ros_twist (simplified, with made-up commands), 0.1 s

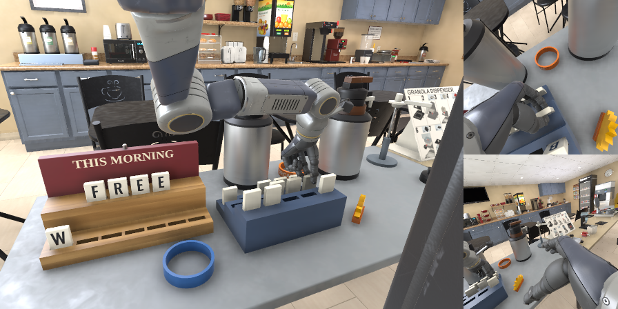R 298 -305 1049, 52 62 -58, 85 -45 28, 96, tips 15 -12 123, 21 106 124, 4 106 125, -13 107 122, -28 104 102. L 528 -7 841, -16 -30 -94, -81 -50 30, 11, tips 15 -31 125, 24 -57 126, 7 -57 126, -10 -40 66, -21 -39 60. Base. Camera -141 107 1173, 91 14 -39, 16 -99 2

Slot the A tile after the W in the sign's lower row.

right_twist: {linear: {x: 0.000, y: 0.000, z: 0.000}, angular: {x: 0.00, y: 0.00, z: 0.00}}
right_gripper: {position: 0.096}
right_thumb: {thumb_x: 0.000, thumb_y: 0.000, thumb_z: 0.000}
right_index: {index_x: 0.000, index_y: 0.000, index_z: 0.000}
right_middle: {middle_x: 0.000, middle_y: 0.000, middle_z: 0.000}
right_ring: {ring_x: 0.000, ring_y: 0.000, ring_z: 0.000}
right_little: {little_x: 0.000, little_y: 0.000, little_z: 0.000}
left_twist: {linear: {x: -0.003, y: 0.001, z: 0.007}, angular: {x: 0.00, y: 0.00, z: 0.00}}
left_gripper: {position: 0.008}
left_thumb: {thumb_x: -0.001, thumb_y: -0.036, thumb_z: -0.006}
left_index: {index_x: -0.009, index_y: -0.025, index_z: -0.008}
left_middle: {middle_x: 0.001, middle_y: 0.027, middle_z: -0.006}
left_ring: {ring_x: 0.000, ring_y: 0.000, ring_z: 0.000}
left_little: {little_x: 0.000, little_y: 0.000, little_z: 0.000}
cmd_vel: {linear: {x: 0.000, y: 0.000}, angular: {z: 0.00}}
